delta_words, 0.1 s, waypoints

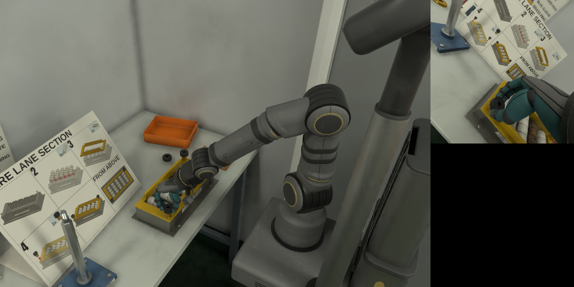R -113 726 702, 0 100 0, -92 0 39, 22, tips 13 22 104, 21 56 105, 6 57 105. Base. Camera 1582, 2 58 82, 100 -3 0

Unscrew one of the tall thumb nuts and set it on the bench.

R right 0 ccw 15 close 14t502517495i498490497m500493497 B501500500
